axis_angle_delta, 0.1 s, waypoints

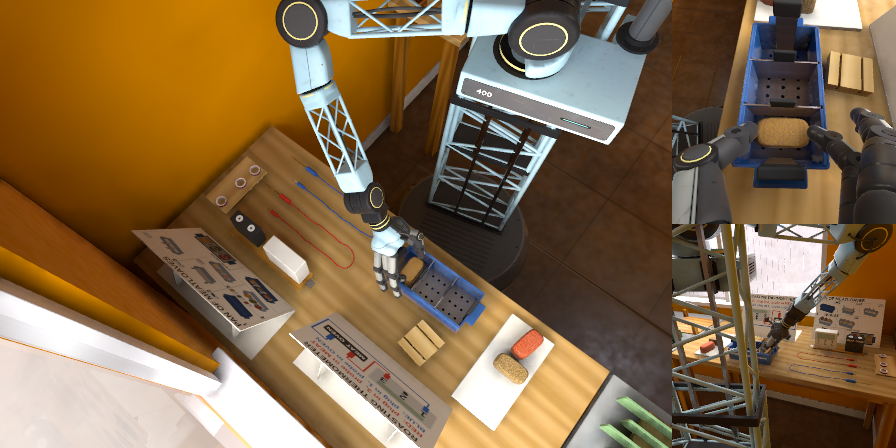R 461 -84 82, 16 59 -79, 97 -25 1, 66, tips 0 -47 176, 30 95 176, 0 42 178, -30 95 175. Base. Camera 950 11 1526, -33 -22 -92, -43 90 -6

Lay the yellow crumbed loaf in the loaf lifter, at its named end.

position: 0.6 0.5 4.2; rotation: -0.06 0.01 1.00 0.4; gripper: 7.0; thumb: 0.0 -0.2 0.0; index: 0.0 1.5 -0.8; middle: 0.0 0.3 0.0; ring: 0.0 1.5 -0.8
base: 0.0 0.0 0.0
